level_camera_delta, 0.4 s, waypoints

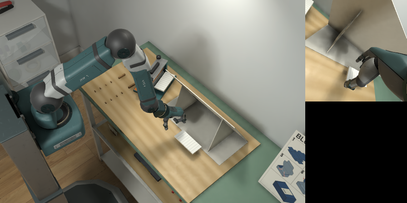R 72 1356 938, 7 99 -10, 92 -2 39, 50, tips 15 2 124, 15 91 125, 6 44 74. Base. Camera 1467, -2 78 62, 100 2 0

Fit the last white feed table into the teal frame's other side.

R555522450497509501499t500500500i500500500m500500499 B500500500
